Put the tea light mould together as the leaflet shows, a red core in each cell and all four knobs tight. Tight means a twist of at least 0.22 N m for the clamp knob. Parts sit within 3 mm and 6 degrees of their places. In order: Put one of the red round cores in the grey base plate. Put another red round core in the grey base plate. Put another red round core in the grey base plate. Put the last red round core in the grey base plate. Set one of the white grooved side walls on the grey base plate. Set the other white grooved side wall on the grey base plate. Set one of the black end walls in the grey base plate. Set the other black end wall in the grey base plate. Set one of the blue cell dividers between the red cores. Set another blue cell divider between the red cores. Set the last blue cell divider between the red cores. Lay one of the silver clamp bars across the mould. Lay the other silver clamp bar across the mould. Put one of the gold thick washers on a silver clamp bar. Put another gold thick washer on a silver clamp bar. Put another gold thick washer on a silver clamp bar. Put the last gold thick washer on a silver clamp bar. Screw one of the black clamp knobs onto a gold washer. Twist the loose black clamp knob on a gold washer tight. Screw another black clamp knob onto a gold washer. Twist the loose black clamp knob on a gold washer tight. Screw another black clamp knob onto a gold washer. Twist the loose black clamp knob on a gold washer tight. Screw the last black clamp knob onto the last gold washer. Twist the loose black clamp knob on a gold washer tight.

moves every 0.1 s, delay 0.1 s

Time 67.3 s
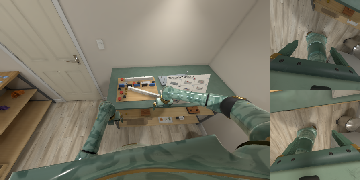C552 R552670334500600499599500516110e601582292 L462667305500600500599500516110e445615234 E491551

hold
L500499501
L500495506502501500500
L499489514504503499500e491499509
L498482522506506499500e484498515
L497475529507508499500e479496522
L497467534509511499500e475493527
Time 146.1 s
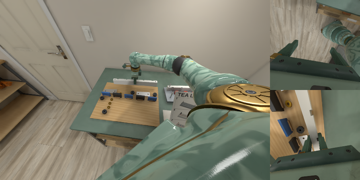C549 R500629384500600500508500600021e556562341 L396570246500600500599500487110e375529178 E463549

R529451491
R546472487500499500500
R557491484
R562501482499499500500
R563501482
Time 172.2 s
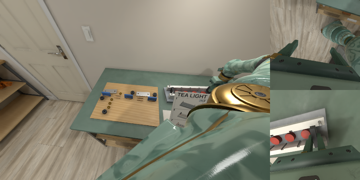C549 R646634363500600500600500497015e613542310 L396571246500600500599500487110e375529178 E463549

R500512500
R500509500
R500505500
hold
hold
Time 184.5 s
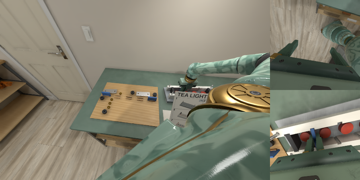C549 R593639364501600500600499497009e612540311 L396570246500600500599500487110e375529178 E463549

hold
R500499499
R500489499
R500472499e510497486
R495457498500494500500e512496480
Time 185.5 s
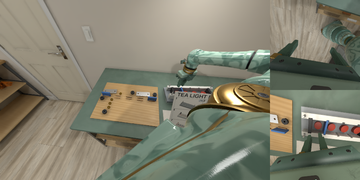C549 R578618361501600500592499538023e616537304 L396571246500600500599500487110e375530178 E463549

R436500486500460500500
R436500486500460501500
R437503487500461501500
R440509488500462500500
R452521490500467500500
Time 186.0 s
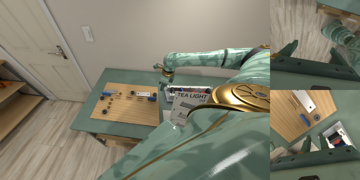C549 R544619354500600500543500590028e606541319 L396571246500600500599500487110e375530178 E463549

R472534494500476501500
R489538497500486501500e485509512
R499532500
R501520501
R501509499
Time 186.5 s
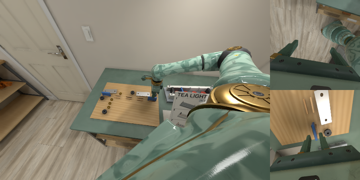C549 R533635352500600500513500599028e594547329 L396571246500600500599500487110e375529178 E463549

R501502500500500500500
hold
hold
R500503499
R500508499
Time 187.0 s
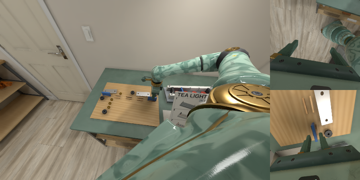C549 R533636352500600500513500599028e593548329 L396571246500600500599500487110e375530178 E463549

R501513500
R501515500
R500514500
R500511500
hold
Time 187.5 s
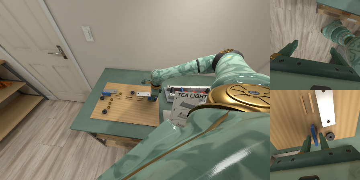C549 R533643352500600500513500599028e592550330 L396571246500600500599500487110e375530178 E463549

R500501499
hold
R500500500500501500472
hold
hold
hold
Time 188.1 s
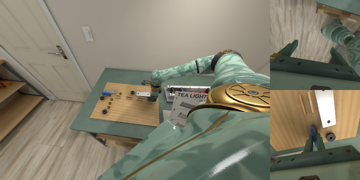C549 R533644352500600500513500599009e591551331 L396571246500600500599500487110e375530178 E463549

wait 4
R501499499
hold
hold
R500500500
hold
R500497500
R500481499
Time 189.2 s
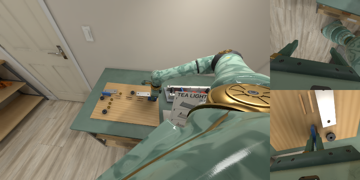C549 R534644352500600500513500599009e591550331 L396571246500600500599500487110e375530178 E463549

R500462499
R501447499
R504440500500501500500
R518444502500510500500
R534455503499520500500
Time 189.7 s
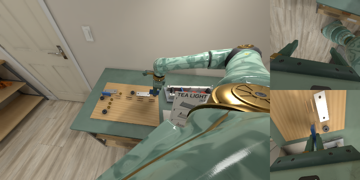C549 R535621352499600501515499599009e598544326 L396571246500600500599500487110e375530178 E463549

R551474505499525500500
R561491506499526500500
R566499507499527500500e528495462
R566500507500527499500e523497463
R566500507500527499500e519497465
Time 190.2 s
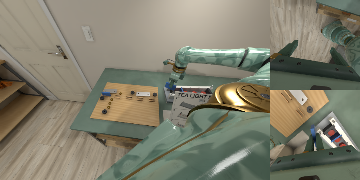C549 R564612355499600500558501581009e613539309 L396571246500600500599500487110e375530178 E463549

R566500507500526499500e514496471
R566500507500526500500e511496474
R565500507500527500500e508498480
R566500507500527500500e505500487
R565500508500526499500e503500491
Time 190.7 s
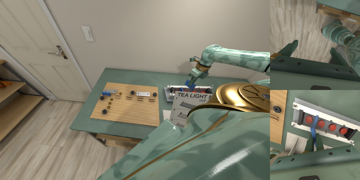C549 R599612359499600499590501544009e621537294 L396570246500600500599500487110e375530178 E463549

R564503507500526499500
R560507507500525499500
R544519505500521499500
R525530504501516499500
R510529502501509499500
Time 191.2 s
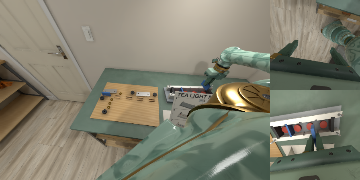C549 R627618362499600499600501502009e621538294 L396571246500600500599500487110e375530178 E463549

R502522501
R499511500
R499503500
hold
hold
hold
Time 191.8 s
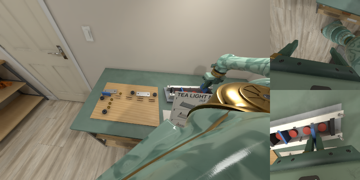C549 R629625363500600500600500497009e619539298 L396571246500600500599500487110e375530178 E463549

hold
R499501501500501499500
R497503502499501499500
R497505502
R499506501
R500507500
R501506500
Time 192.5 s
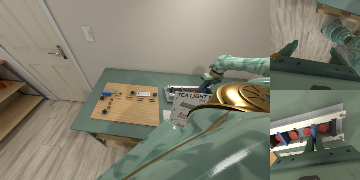C549 R628627363501600499600499496009e618540300 L396571246500600500599500487110e375530178 E463549

R500504500
hold
hold
hold
R500505500
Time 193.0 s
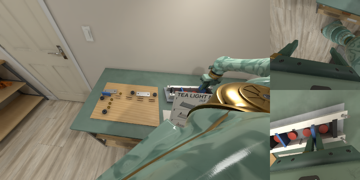C549 R628629363501600499600499496009e618540301 L396571246500600500599500487110e375530178 E463549

R500511500
R499513500
R500513500e498505505
R500513500e497506505 Le499502500
R500512500
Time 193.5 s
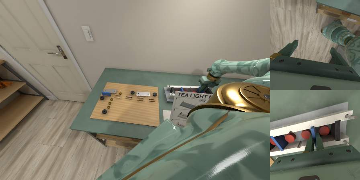C549 R628635363501600499600499497009e617541303 L396570246500600500599500487110e375529178 E463549

R500508500
R500506500
hold
hold
hold
R500500499500500500514
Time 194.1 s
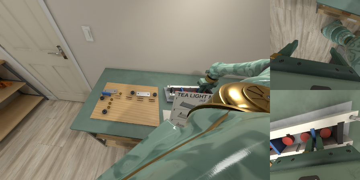C549 R628639363501600499600499497009e615543305 L396571246500600500599500487110e375530178 E463549

hold
hold
hold
R500494500
R500484500
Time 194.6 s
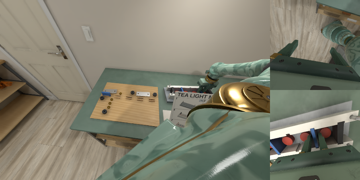C549 R628639363501600499600499497023e615543305 L396570246500600500599500487110e375530178 E463549

R500477500
R500475499501500501500
R499480500
R500490500
hold
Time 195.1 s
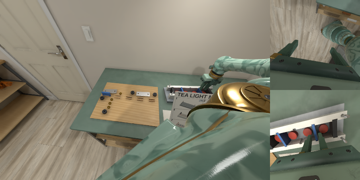C549 R628628364500600500600500497023e618540300 L396570246500600500599500487110e375530178 E463549

hold
hold
B502502500
B507508501
B515515501
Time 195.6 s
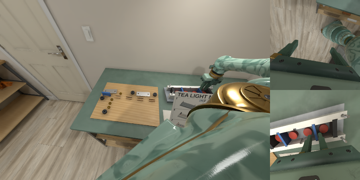C549 R628628363500600500600500497023e618540299 L396570246500600500599500487110e375530178 E463549

B522522502
B526527502
B527529502
B526527502
B522522502
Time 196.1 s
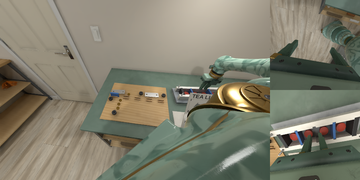C549 R628628363500600500600500497023e621540299 L396571246500600500599500487110e377530178 E463549

B515516501
B507508500
hold
hold
hold
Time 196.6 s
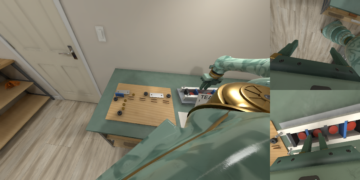C549 R628628363500600500600500497023e618540300 L396570246500600500599500487110e375530178 E463549

hold
hold
hold
hold
hold
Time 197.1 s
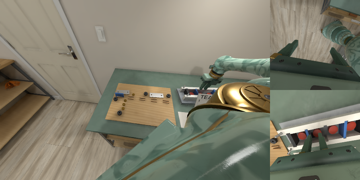C549 R628628363500600500600500497023e618540299 L396570246500600500599500487110e375530178 E463549

hold
hold
R494482499500496500500
R485467499500492500500
R465470499500488500500
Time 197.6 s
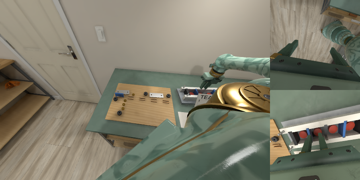C549 R626624363500600500600500500023e619540298 L396570246500600500599500487110e375530178 E463549

R445484499500485500505
R434494499500484500500e498498505
R432498499499483500500e495501512
R432499499499483500500e492505519
R432500499499483500500
